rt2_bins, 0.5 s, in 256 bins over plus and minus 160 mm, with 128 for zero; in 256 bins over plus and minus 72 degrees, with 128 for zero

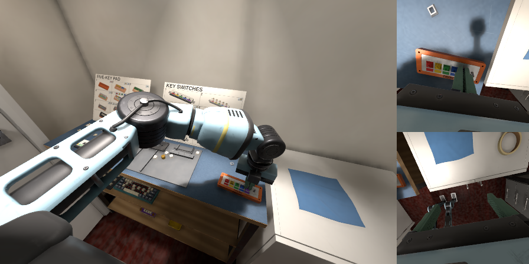R 412 -377 201, 0 0 -100, 0 -100 0, 110. L 504 -60 32, 1 0 -100, -12 -99 0, 3. Base. Camera 191 28 471, 76 25 -60, 32 -95 0

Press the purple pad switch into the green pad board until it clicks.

0 128 128 128 128 128 128 0 128 127 141 128 128 128 246 128 128 128
